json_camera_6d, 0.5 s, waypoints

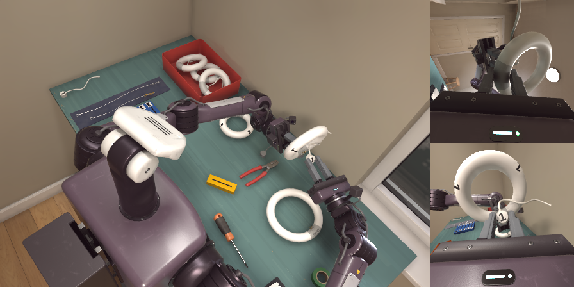R 296 54 1029, -37 -82 43, 91 -23 34, 24. L 264 21 1072, 46 49 -74, -21 -75 -63, 29. Base. Camera 1134, 8 -58 -81
{"right": {"position": [0.296, 0.054, 1.029], "rotation": [0.185, -0.518, -0.835, 0.911, -0.229, 0.344], "gripper": 0.024}, "left": {"position": [0.264, 0.021, 1.072], "rotation": [0.861, -0.445, 0.245, -0.206, -0.747, -0.632], "gripper": 0.029}, "base": [0.000, 0.000, 0.000]}

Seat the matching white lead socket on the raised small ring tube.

{"right": {"position": [0.286, 0.041, 1.031], "rotation": [0.184, -0.505, -0.843, 0.913, -0.231, 0.338], "gripper": 0.000}, "left": {"position": [0.264, 0.021, 1.072], "rotation": [0.861, -0.445, 0.246, -0.206, -0.748, -0.631], "gripper": 0.001}, "base": [0.000, 0.000, 0.000]}
